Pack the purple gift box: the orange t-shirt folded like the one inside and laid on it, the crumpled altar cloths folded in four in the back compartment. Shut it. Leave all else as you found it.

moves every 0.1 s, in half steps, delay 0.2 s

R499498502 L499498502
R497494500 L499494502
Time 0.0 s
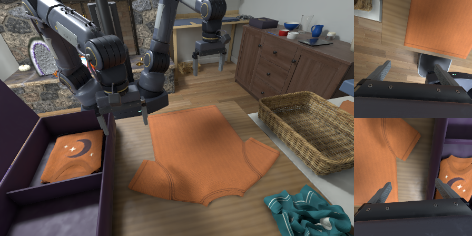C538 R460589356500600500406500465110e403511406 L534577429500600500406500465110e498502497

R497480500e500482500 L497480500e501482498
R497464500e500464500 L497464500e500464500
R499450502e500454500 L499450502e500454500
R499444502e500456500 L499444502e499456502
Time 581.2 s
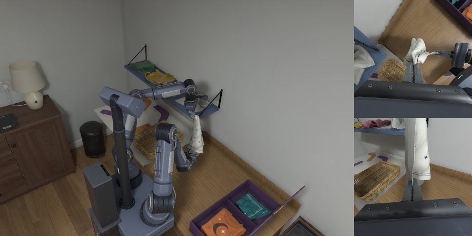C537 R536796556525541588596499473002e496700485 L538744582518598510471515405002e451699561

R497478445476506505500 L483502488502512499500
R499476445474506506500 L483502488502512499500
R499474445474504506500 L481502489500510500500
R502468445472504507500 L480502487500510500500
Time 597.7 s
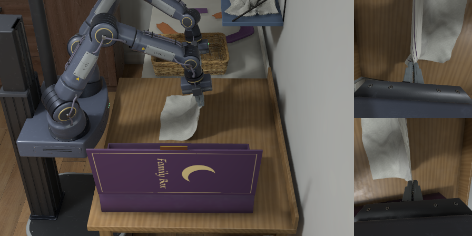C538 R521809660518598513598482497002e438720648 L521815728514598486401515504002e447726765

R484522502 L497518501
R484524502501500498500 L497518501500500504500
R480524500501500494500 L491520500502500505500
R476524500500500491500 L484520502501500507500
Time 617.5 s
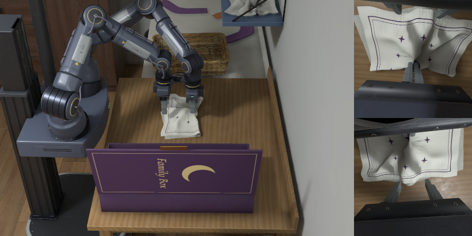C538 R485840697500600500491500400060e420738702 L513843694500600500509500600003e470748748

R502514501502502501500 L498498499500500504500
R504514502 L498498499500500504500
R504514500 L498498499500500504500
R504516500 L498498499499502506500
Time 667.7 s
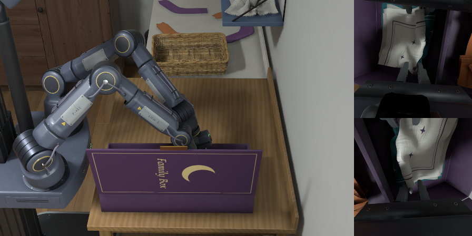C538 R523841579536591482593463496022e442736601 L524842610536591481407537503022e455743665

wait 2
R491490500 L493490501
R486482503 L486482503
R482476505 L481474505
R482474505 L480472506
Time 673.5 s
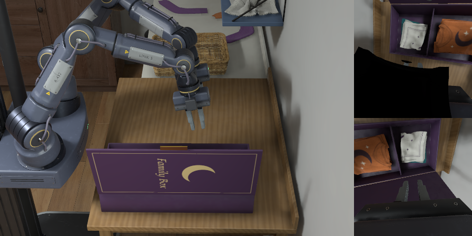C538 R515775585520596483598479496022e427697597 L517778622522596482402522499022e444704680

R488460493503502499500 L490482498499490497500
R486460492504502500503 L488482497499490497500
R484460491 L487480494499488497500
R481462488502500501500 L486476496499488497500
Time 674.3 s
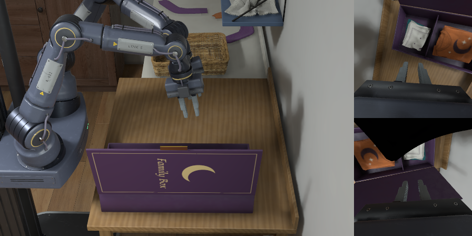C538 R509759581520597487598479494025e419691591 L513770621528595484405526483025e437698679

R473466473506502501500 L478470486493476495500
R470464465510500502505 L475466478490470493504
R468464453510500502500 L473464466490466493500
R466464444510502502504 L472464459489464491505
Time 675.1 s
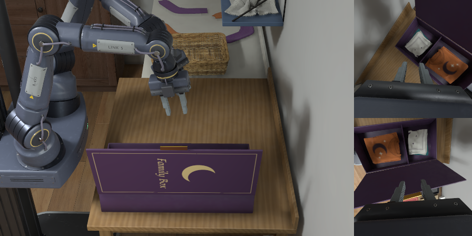C538 R497745562519598499598481490043e408684574 L503757608543589487424529442030e425690672

R462488433512502503500e484498462 L469476441486466492500
R463494436513502506507e491500466 L469480441486470492500
R464498434515502506500e500504470 L469482436486470492500
R462498431515504506508 L468484429484472491504
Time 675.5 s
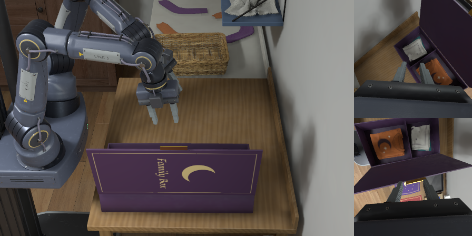C538 R489742548516598507598485487057e405684566 L496752595551586491442526423033e420689663

R462498433515504506500 L468486425484474491500
R463498436516504507507 L468486425484474491500
R466498437515504506500 L472488429486474492500
R467500440514504508507 L476490430484474491503
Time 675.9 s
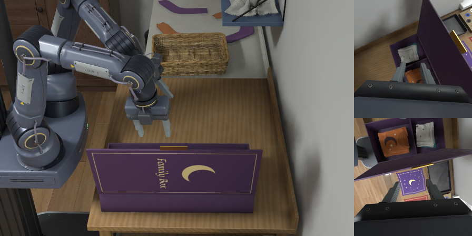C538 R482742533512598518598491483072e406685560 L490749579558581492460520411037e416690650

R469498445514504508500 L480492437484474493500
R471498446515504506506 L480494441485476494500
R474500449512504503500 L485498450489482495500
R474502454508504501506 L489500456491486496500
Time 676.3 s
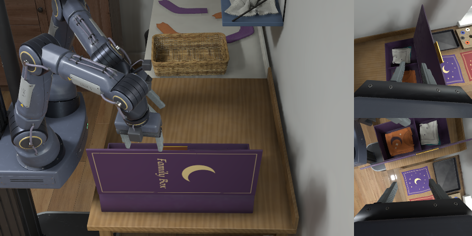C538 R476742521508596528598498479085e411688554 L486747565563578495478512403040e413695638

R478502460507504499500 L493500462493490497500
R481504463507504499506 L491500466493492497500
R481506463505504498500 L492502468495494498500
R482508466505506498505 L493502471495494498500
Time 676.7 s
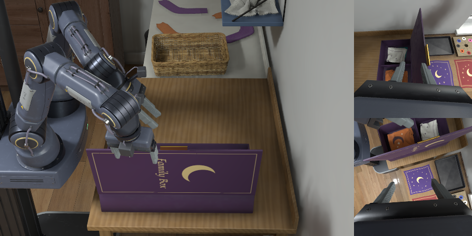C538 R472743511508594534597500476097e414691549 L484748556565576496487507401040e412700629

R484508471505506498500e517514486 L494504473495492498500
R486508472504504500504e520516485 L495504476495492498500
R487508475504504500500 L496506479496494498500
R488508477504504500504 L496504483496496498500
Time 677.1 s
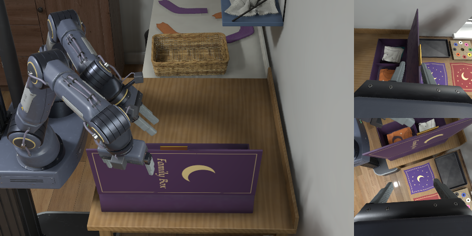C538 R469746504511592538596500473106e416694546 L483749550566575497492503400040e411704623

R488506482503502497500 L496504485496496498500
R491506485503502497500 L499504488496496498500
R493502490
R496500498
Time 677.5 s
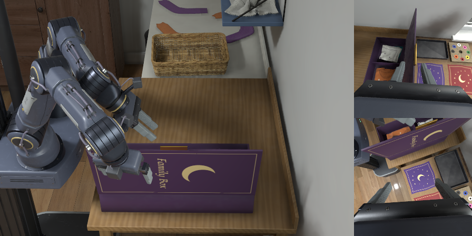C538 R467747499513591540596500471110e417696542 L483750546567574498495501400040e411708619

L498498504
hold
hold
hold
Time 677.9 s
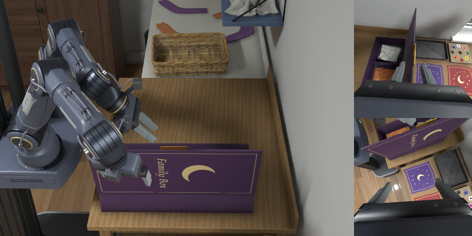C538 R467748499513591540596500471110e418696542 L483750546567574497496501400040e411708619

R498498504
R498498505 L498498505
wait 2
L497498503
hold
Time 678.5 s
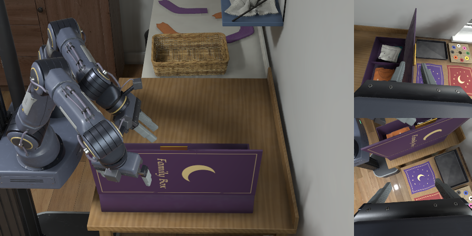C538 R467748499513591541596500471110e417696542 L483750546567574497496501400040e411708619

R497496501499504502500
R499496497497510503500
R500496496494516504500
R498496495494522504500
R497494492493524506500
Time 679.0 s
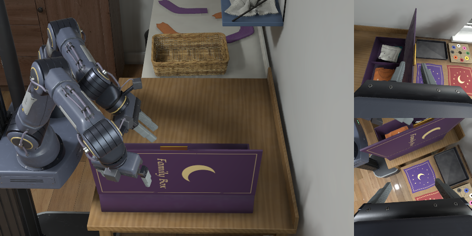C538 R467747498514592538593501464110e417695543 L483750546567574498496501400040e411708619

R496494489490526507500
R498494490490526507500
R499494488490528507500
R497494486490530507500
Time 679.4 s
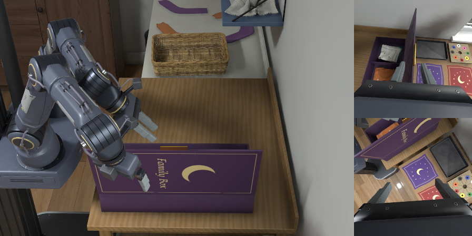C538 R467747496516594530585502448110e416694545 L483750546567574498496501400040e411708619

R497494486490534507500e504496515
R497494488488534508500
R497494488488534508500
R496494485490534509500
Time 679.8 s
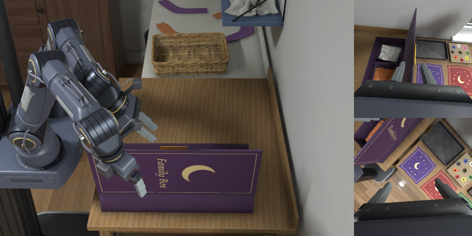C538 R467746492516597519570502429110e416692548 L483750546567574498496501400040e411708619

R496494483492536508500
R496494483494536508500
R496494485496536509500
R494494484496538509500
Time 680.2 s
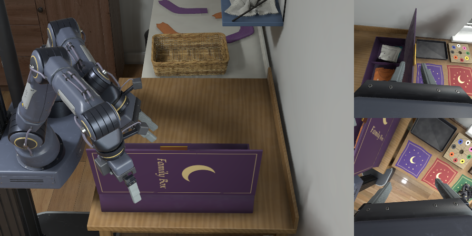C538 R466745488514599509550501414110e417692550 L483750546567574498496501400040e411708619

R494494484497536507500
R494494484499536506500
R494494484499536506500e514512489
R494494484499534508500e511512485
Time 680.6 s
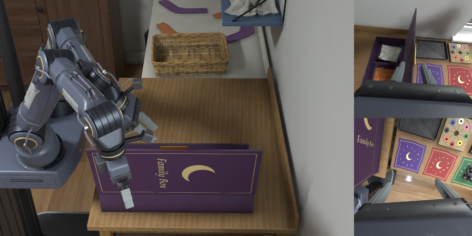C538 R466744485510599505525502403110e420694550 L483750546567574497496501400040e411708619

R493494486499532508500e505510483
R493494486499532508500e504510482
R493496486498530505500e502510481
R492496488498528505500e505510485
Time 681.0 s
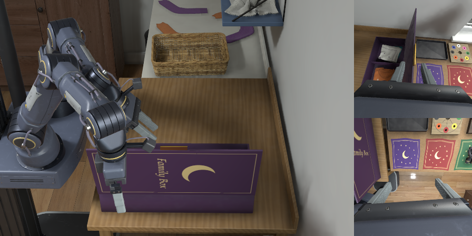C538 R465743481505600502501502400110e422696546 L483750546567574497496501400040e411708619

R493494490500526504500e506512485
R493494490500522504500e507510484
R493496490498518504500e505510485
R495498496498514504500e503508488
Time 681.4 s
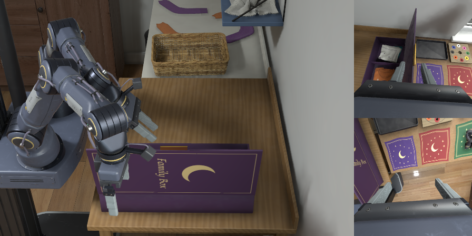C538 R464743478501600501482501402110e422698543 L483750546567574497496501400040e411708619

hold
R497498501
hold
hold
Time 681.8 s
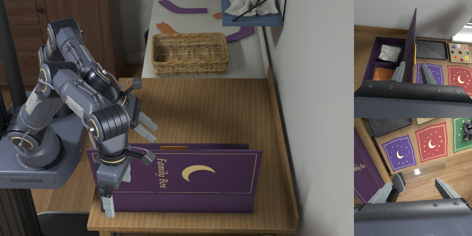C538 R463743477500600500476500403110e422698542 L483750546567574497496501400040e411708619

R496496518500498500496 L495496517498500504500
R496496535499498497492 L492492534499500506500
R496494549499496497500 L491488546499498506500
R494494550499494497486 L489488550499500506500
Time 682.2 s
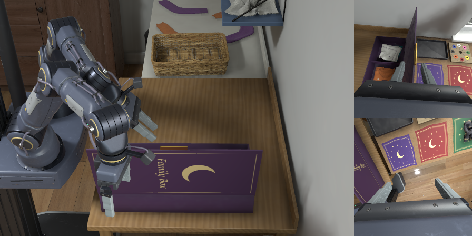C538 R463743480500600500476500403110e420696545 L483750549565576497496500400040e411705622

R495494550499494497500 L488488552500500509500
R495494557501494498494 L489488556500500511500
R494494563501494498500 L486488562500500511500
R493496565499494497493 L486488566500500511500
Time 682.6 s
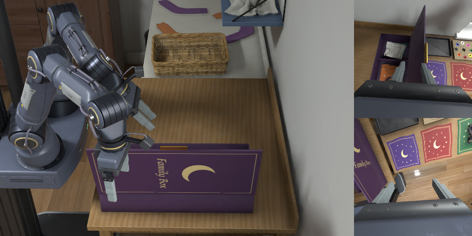C538 R463742490502600500481500402090e412690552 L481748559561579497496500400040e411697632

R494496567500494496500e445478520 L486488568501498512500
R494496569500492496495e442482514 L487490571501498512500
R494498574499492497500e436486502 L486492572501500513500
R492498577499492497495 L484494576501500513500
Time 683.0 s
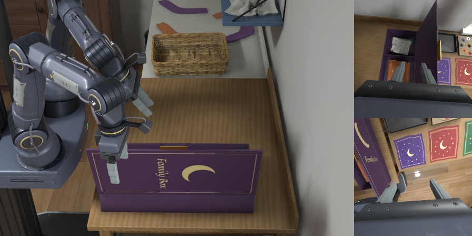C538 R462741504505600500485500401078e400685556 L478746573554584498496500400040e410691644

R492498577501492498500 L484496576501500513500
R492498577501492498496 L484498576499498513500
R492498577499492497500 L483500578500500511500
R493498580499492497495 L484500580501500512500
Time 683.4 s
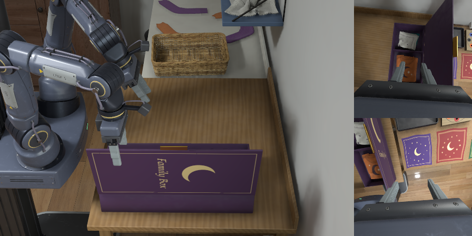C538 R461741519506600499491500400069e386684551 L476745589546589498496499400040e409686657

R491500581499492497500 L484498580501500513500
R492500582501492498496 L484498580501498513500
R491500579502492496500 L484500580501500512500
R491500581500492496496 L482500582501500512500
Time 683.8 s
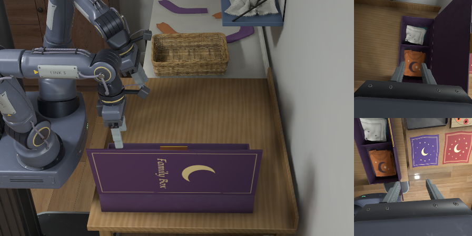C538 R460742536508600499497499400060e377687542 L473745605538592498497499400040e406683671

R491502579499492497500 L483500580501500513500
R493502576501492498496 L484500576501500513500
R494504574501492498500 L487502575501500512500
R493502571499492497496 L486502572501500512500
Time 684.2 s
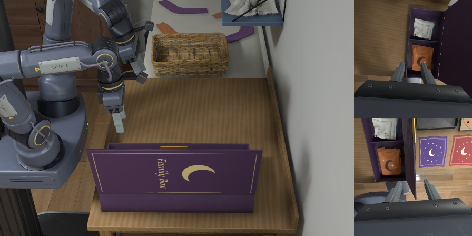C538 R459742552510599499502499400052e376688540 L470745621530595499496500400040e403682682

R492502568499492497500 L485502570500500511500
R493504567501494498497 L486502568500500509500
R492504562501494498500 L486502562500500509500
R493504556499494497497 L486504557500498509500
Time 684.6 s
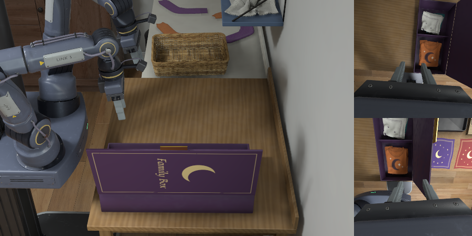C538 R458743566512599499508498400045e377688541 L468746636522597499496499400040e398683691

R494504554499494497500 L487504553500498509500
R493504551501494498500 L488502552500500509500
R493502545 L490502544501500507500
R495502537501496498500 L490502537502500505500
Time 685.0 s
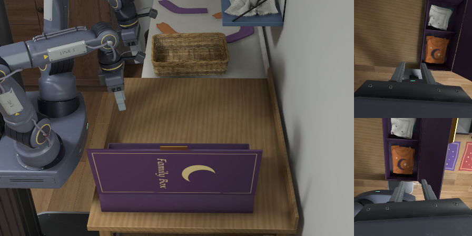C538 R458744577513599499512498401042e379687544 L466747647516599499497499400040e395683696

R497500521 L493502521
R497500507500500500497 L496500509
R498500499500500500497 L497500501500500500500
R496500498500500500500 L498498499
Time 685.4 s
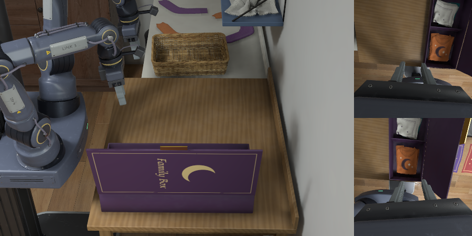C538 R457745583514599500513498401042e380686545 L465748652514599500497500400040e393684698

hold
hold
hold
hold
hold
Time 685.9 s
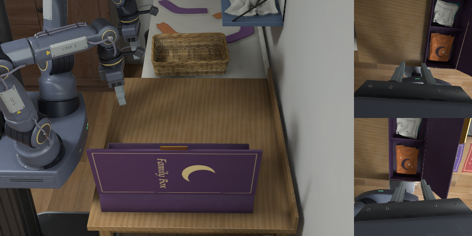C538 R457745582514599500513498401039e380686545 L465748652513599499497500400040e394684698

R498498499 L498500499
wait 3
B496499500
B484497500
B469495500
B461493499
B466494499
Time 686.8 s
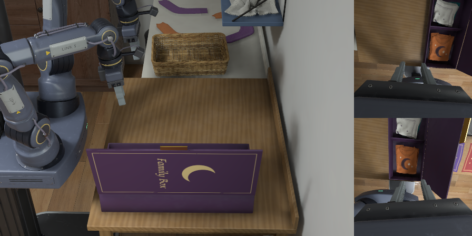C538 R454745582513599499513498401039e373686544 L462748652513599499497500400040e387684698

B479496500
B493498500
B501496500
R506502501 B502491500
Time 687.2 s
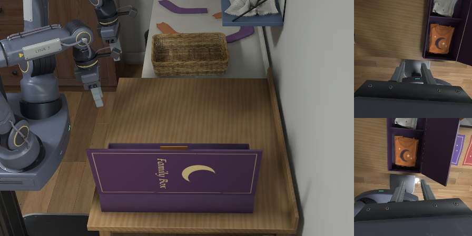C538 R439744580515599500513498401039e364686543 L447747649514599500496500400040e377684696

B501486500
B500481500
B499477500
B499472500
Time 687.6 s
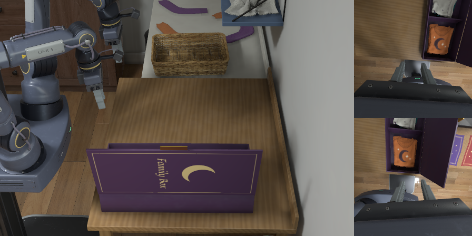C538 R442745576514599499513498401039e364686538 L449748645513599499496500400040e378684691

B500468500
B500464500
B500460500
B500457500
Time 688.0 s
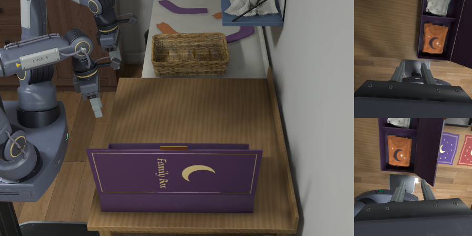C538 R441745564514599499513498401039e363686524 L448748633513599499496500400040e377684677

B500452500
B499448500
B499445500
B500441500
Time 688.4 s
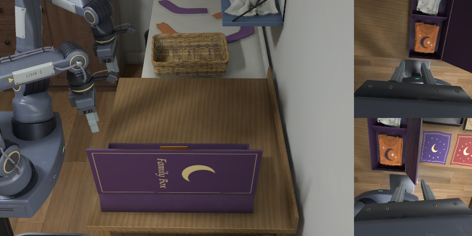C538 R440745545514599499513498401039e363686505 L448748614513599499496500400040e376684658

B500439500
B500437500
B500434500
B500432500
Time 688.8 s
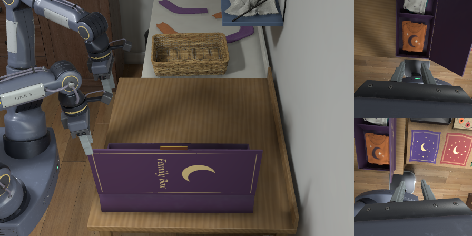C538 R439745519514599499513498401039e362686479 L447748589513599499496500400040e375684632

B499428500
B499426499
B499424499
B500424500
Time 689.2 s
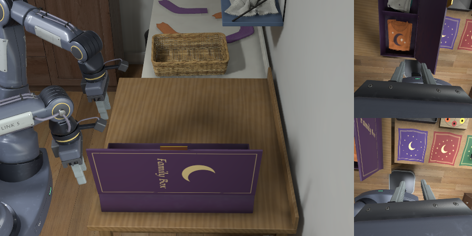C538 R438745491514599499513498401039e360686450 L445748560513599499496500400040e374684603

B500423500
B500422500
B499422500
B499421500
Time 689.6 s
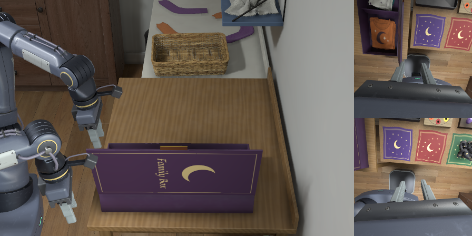C538 R436745458514599500513498401039e359686417 L444748528513599499496500400040e373684570

B500423500
B500423500
B500424500
B499424500
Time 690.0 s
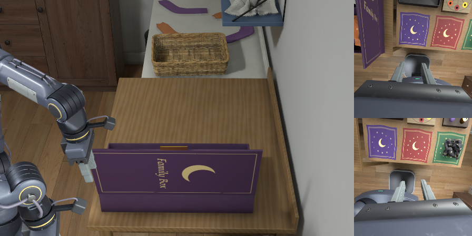C538 R435745425514599500513498401039e357686385 L442748495514599500496500400040e371684537

B500424500
B500427499
B500428499
B499431500
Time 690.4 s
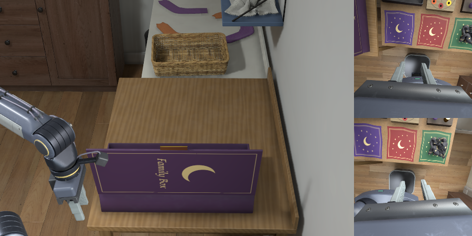C538 R433745393514599500513498401039e356686353 L441748463514599500496500400040e370684506

B499432500
B499435500
B500437500
B500440500
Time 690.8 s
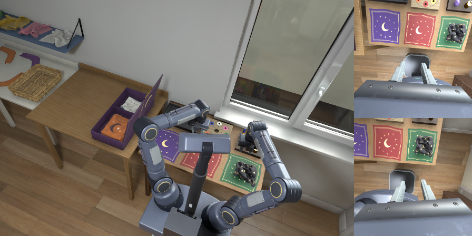C547 R618779450505599513598498478039e629720364 L555782481505599512593500462040e490718430

B500444500
B500448500
B500452500
B500455500
